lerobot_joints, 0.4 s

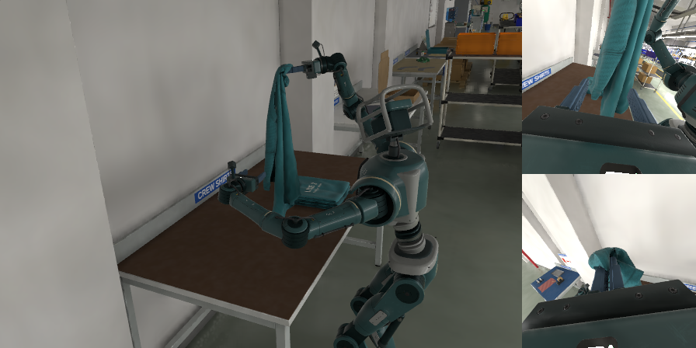R joints 129 22 -55 79 -106 70 40, 464 -19 1560, 81 57 -9, 57 -82 -8, 4. L joints 80 55 -67 75 -14 73 -77, 526 193 1190, -1 -100 0, -100 1 0, 70. Torso joints 381. Base. Camera -243 1630 1829, 43 -83 -37, -90 -44 -5
{"right_j1.pos": 128.6, "right_j2.pos": 22.1, "right_j3.pos": -55.0, "right_j4.pos": 79.1, "right_j5.pos": -106.4, "right_j6.pos": 70.1, "right_j7.pos": 39.9, "right_grip.pos": 4, "left_j1.pos": 79.9, "left_j2.pos": 54.9, "left_j3.pos": -67.3, "left_j4.pos": 74.8, "left_j5.pos": -13.6, "left_j6.pos": 73.2, "left_j7.pos": -77.3, "left_grip.pos": 64, "t1.pos": 381.4, "forward.pos": 0.0, "left.pos": 0.0, "turn_left.pos": 0.0}

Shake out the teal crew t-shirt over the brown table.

{"right_j1.pos": 128.5, "right_j2.pos": 22.2, "right_j3.pos": -55.0, "right_j4.pos": 79.2, "right_j5.pos": -106.5, "right_j6.pos": 70.0, "right_j7.pos": 39.9, "right_grip.pos": 5, "left_j1.pos": 81.0, "left_j2.pos": 53.7, "left_j3.pos": -67.1, "left_j4.pos": 76.7, "left_j5.pos": -14.3, "left_j6.pos": 70.4, "left_j7.pos": -75.3, "left_grip.pos": 58, "t1.pos": 381.4, "forward.pos": 0.0, "left.pos": 0.0, "turn_left.pos": 0.0}
